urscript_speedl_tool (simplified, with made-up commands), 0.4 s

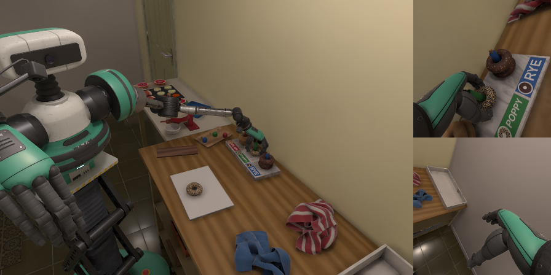R -231 304 268, 0 100 0, 85 0 -53, 96, tips 15 -12 123, 21 106 124, 4 106 125, -13 107 122, -28 104 102. L 253 792 1083, 1 100 2, -99 0 17, 56, tips 15 -11 125, 24 -82 126, 6 -82 125, -10 -42 59, -22 -41 53. Base. Camera 841, 0 55 83, 100 0 0

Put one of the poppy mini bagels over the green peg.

right: speedl(in_tool([0.000, 0.000, 0.000, 0.00, 0.00, 0.00]), a=5)
right: rq_move(0)
right: set_thumb([0.000, 0.000, 0.000])
right: set_index([0.000, 0.000, 0.000])
right: set_middle([0.000, 0.000, 0.000])
right: set_ring([0.000, 0.000, 0.000])
right: set_little([0.000, 0.000, 0.000])
left: speedl(in_tool([0.011, 0.007, -0.149, 0.00, 0.00, 0.14]), a=5)
left: rq_move(80)
left: set_thumb([0.000, 0.018, 0.000])
left: set_index([0.000, -0.019, 0.000])
left: set_middle([0.000, -0.020, 0.000])
left: set_ring([0.001, 0.001, 0.004])
left: set_little([-0.001, 0.000, 0.004])
set_base([0.000, 0.000, 0.000])
